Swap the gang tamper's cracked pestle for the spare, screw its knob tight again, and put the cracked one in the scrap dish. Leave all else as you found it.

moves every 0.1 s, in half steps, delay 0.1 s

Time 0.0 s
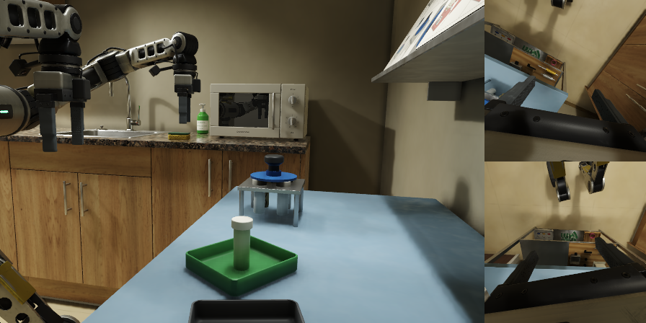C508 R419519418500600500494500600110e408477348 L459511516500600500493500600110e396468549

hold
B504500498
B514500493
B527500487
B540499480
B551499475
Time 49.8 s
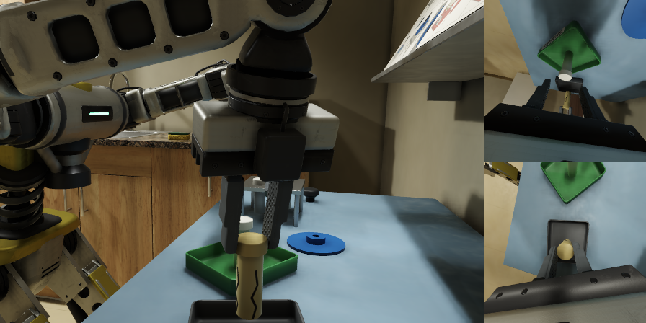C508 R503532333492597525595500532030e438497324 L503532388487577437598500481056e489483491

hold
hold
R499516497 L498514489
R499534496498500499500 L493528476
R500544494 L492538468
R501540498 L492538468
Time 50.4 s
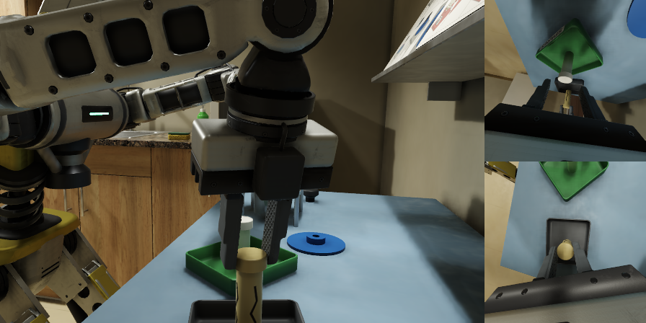C508 R503538333492597524595500532030e437499323 L502537383487577437598501481056e489485487

R500530500 L494530475499500497500
R500522500 L495520483
L498508493
L501502498
hold
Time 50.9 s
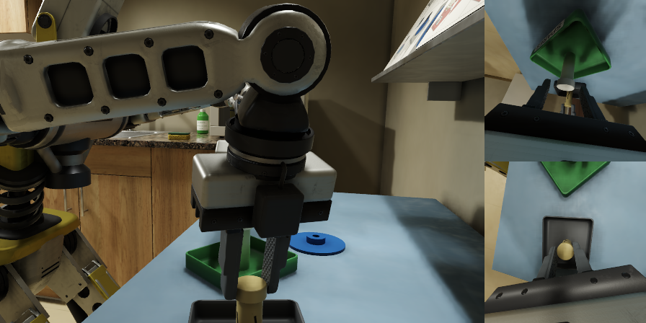C508 R503543333492597524595500532030e436501323 L501542380488577437598499481056e489488483

L500500500500500500484
hold
hold
hold
L500500500500500500478
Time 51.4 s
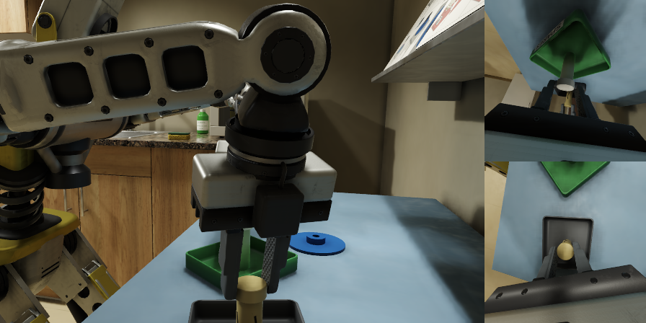C508 R503543333492597524595500532030e436501323 L501542379488577437598499481040e489488483

hold
hold
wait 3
R500500500500500500518
hold
hold
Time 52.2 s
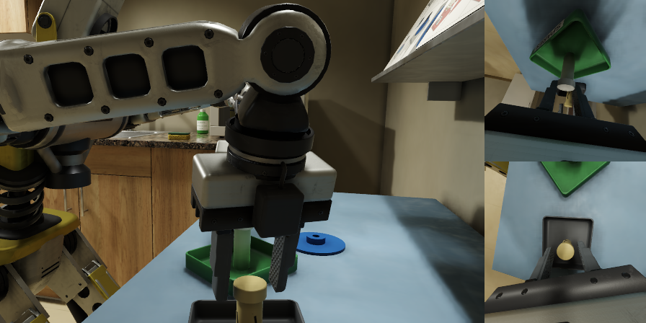C508 R503543333492597524595500532048e436501323 L501542379488577437598499481030e489488483

hold
R500492500 L500490500
R499478502 L500472500
R508468513501498498500 L500458506
R522466533499496497503 L502460520
R530476549497492497500 L506466544
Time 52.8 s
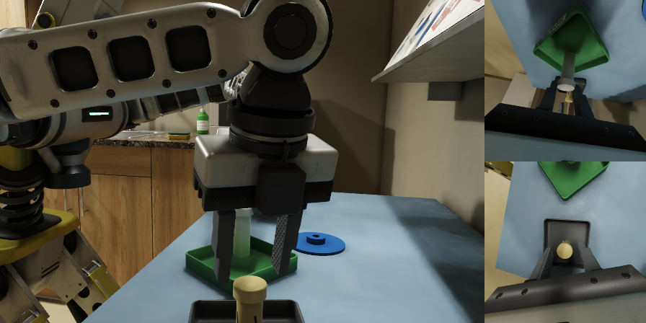C508 R505537336493597524594499533050e438499324 L501535381488577437598499481030e488484485

R531486556496488492500 L511470572499498502500
R529494555495484490500 L514472594499494502500
R527498550495482490500 L514474605500490500500
R526502547495482490500 L516472610502488501500
R524502547493482489500 L516470610502488501500
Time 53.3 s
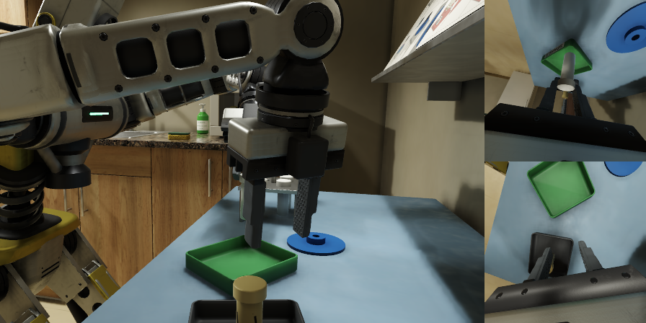C508 R513535350498598519588493546051e445498328 L504527405492577436599499487030e487478509

R524502547493480489500 L519468608502488501500
R523502548493478489500 L520466607500488500500
R526504554491476488500 L522462607500488500500
R529504561490474486500 L522462607502488501500
R532504566490472486500e527490525 L522462605502488501500
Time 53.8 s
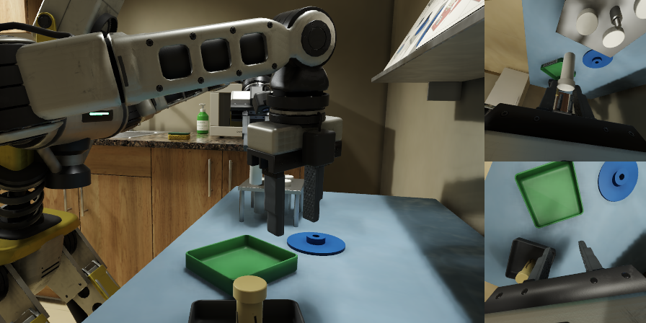C508 R519536364505599511576489565051e450497333 L509517434500577436600500499030e477476534

R530506570488470487500 L525466604500490500500
R532504573486470486500 L524480595500492500500
R531506575486470486500 L520504577500494500500
R529508568487472489500 L514524551
R526508560488474492500 L508536526502498501500
